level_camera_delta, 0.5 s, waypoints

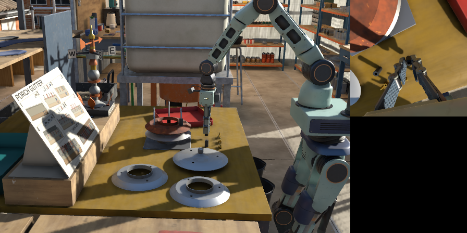R 146 620 1719, 0 100 0, 21 0 98, 15. Base. Camera 1548, 0 31 95, 100 -1 0

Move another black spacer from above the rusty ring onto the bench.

R500514501500499500492 B500500500
